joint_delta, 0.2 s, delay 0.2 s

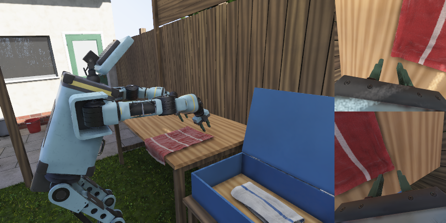R joints 113 8 -106 40 85 -56 -52, 759 -144 289, 44 -1 -90, 90 -2 44, 38. L joints 113 5 -108 37 89 -55 -53, 758 120 288, 44 -1 -90, -90 0 -44, 38. Torso joints 420. Base. Camera -44 -1091 776, 45 85 -28, 87 -49 -6

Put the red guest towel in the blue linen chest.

R539524482558529467520500 L541525479567529470527500 B500500500
